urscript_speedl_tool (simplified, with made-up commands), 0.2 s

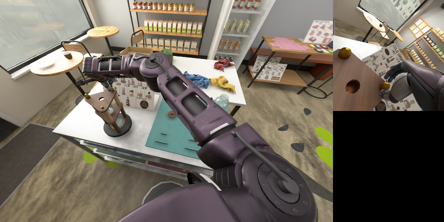R -305 395 470, 5 100 6, -38 -4 92, 26, tips 12 20 104, 20 59 105, 6 59 105, -8 34 52, -18 34 47. Base. Head -28 52. Camera 1506, 0 78 62, 100 0 0

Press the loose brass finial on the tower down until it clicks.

speedl(in_tool([-0.009, 0.016, -0.078, 0.00, 0.00, 0.00]), a=5)
rq_move(171)
set_thumb([0.000, 0.000, 0.000])
set_index([0.000, 0.000, 0.000])
set_middle([0.000, 0.000, 0.000])
set_ring([0.000, -0.005, 0.005])
set_little([0.000, 0.000, 0.000])
set_base([0.000, 0.000, 0.00])
set_head([0.00, 0.00])
